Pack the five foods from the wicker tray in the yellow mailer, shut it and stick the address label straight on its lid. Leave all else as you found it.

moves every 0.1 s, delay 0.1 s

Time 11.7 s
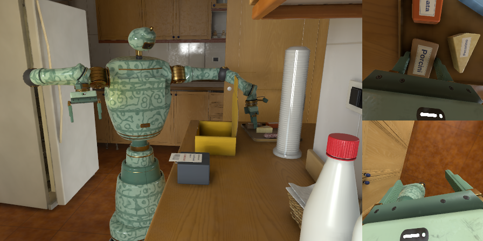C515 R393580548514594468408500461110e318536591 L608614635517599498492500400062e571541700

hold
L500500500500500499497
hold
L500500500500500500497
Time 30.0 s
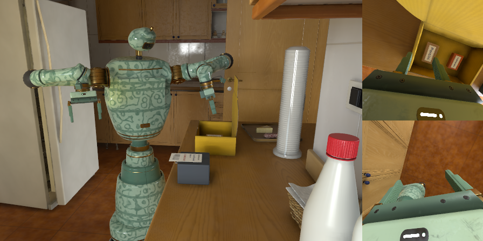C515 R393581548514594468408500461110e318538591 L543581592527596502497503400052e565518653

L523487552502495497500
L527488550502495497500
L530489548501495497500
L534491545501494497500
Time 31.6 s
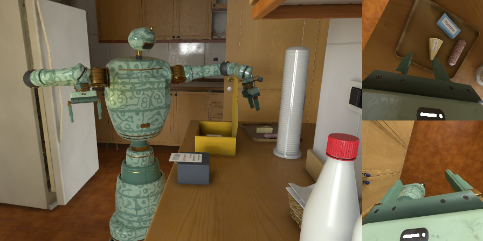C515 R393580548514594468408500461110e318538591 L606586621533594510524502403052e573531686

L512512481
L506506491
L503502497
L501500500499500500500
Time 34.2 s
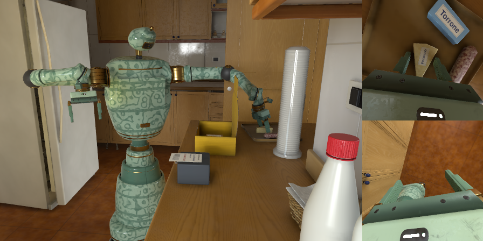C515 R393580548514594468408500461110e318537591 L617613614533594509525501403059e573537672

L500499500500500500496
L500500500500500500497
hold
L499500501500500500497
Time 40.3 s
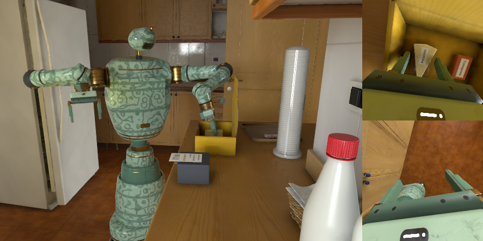C515 R393581548514594468408500461110e318538591 L544605580534594495486500401063e563532641

L503457512499499500500
L507459526499498501500
L510463537499498502500
L511467542498497502500
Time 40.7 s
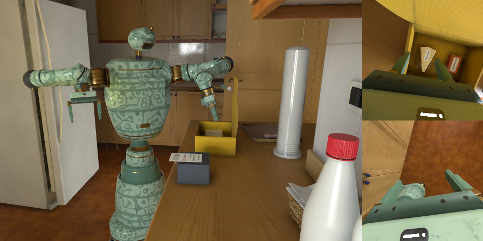C515 R393581548514594468408500461110e318538591 L546587587533594494487498401063e565523648

L512469543498497502500
L514470543499497502500
L516471544499497502500
L518472543498496502500
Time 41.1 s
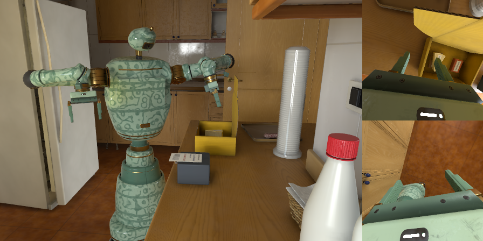C515 R393581548514594468408500461110e318538591 L551574605530595492491494401063e570520669

L522473543498496502500
L526474541499496502500
L532479536499496502500
L539485530498496502500
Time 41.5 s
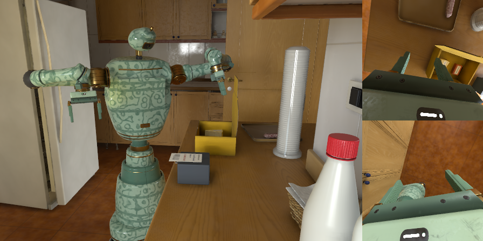C515 R393580548514594468408500461110e318538591 L561563622528596490497491401063e571526691

L545495518499496502500
L549507502500496501500
L548517487501496500500
L544523477
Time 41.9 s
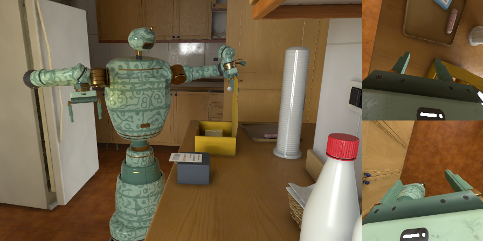C515 R393580548514594468408500461110e318538591 L580562627525596489502489401063e570534701

L539525472502498498500e503488478
L536526468e503484472
L534526466502499497500e503487465
L532528465502499497500
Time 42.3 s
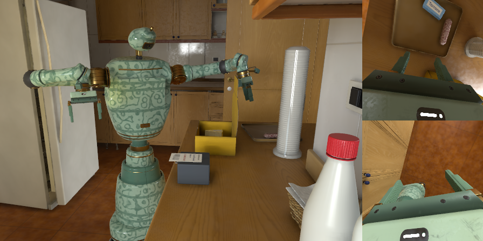C515 R393581548514594468408500461110e318538591 L596573615527596493504491400063e572529692

L531528463503499497500
L530527463503499497500
L529526463503499496500
L527524465503499496500
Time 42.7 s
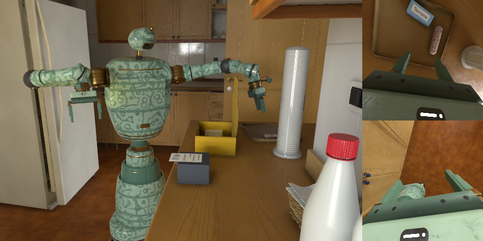C515 R393580548514594468408500461110e318538591 L609584599530595498506497400063e572527673

L522520470502499496500
L516514479501499497500
L510508488
L504504495500500499500
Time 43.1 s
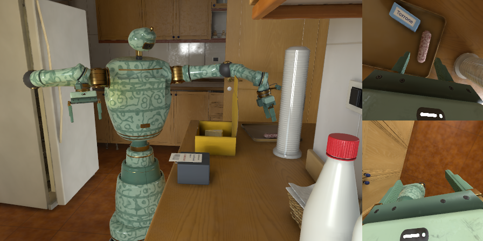C515 R393581548514594468408500461110e318538591 L617592588533594502507500400063e568531654

L501501499500500499500
L500500500
hold
L502504500500500500488
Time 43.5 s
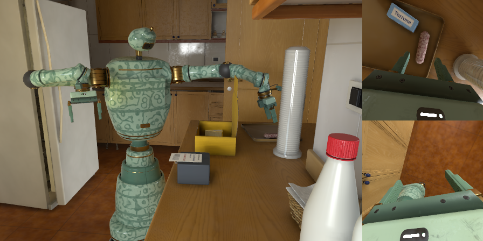C515 R393580548514594468408500461110e318538591 L617592588534594502507500400063e568531651

L504511500
L507521501
L511531501e497514491
L513534501500501499500
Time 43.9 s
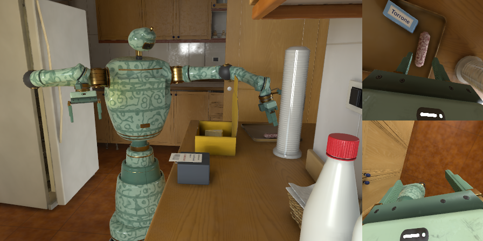C515 R393581548514594468408500461110e318538591 L620599588534594502507500400051e567534650

L510531501
L508526501
L506519500
L503513501
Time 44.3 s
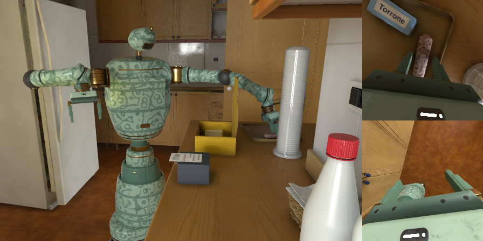C515 R393580548514594468408500461110e318538591 L624612588534594502506500400051e566541645

hold
hold
L500499500
hold
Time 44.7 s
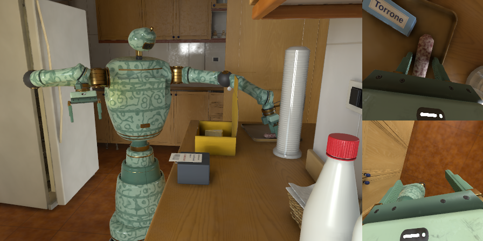C515 R393580548514594468408500461110e318538591 L625614588535594502506500400051e565544644

hold
L500499501500500500497
L500499501500500500496
L500499500500500500497
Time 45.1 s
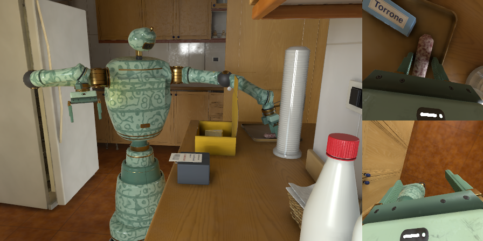C515 R393581548514594468408500461110e318538591 L625614588535594502506500400047e565544644

L500500500
L500500500500500500497
hold
L499499501500500500497
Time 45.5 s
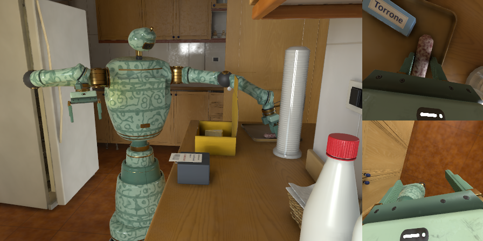C515 R393581548514594468408500461110e318538591 L625614588535594502506500400042e565544644

hold
L500499500500500500497
hold
L500500500500500500497
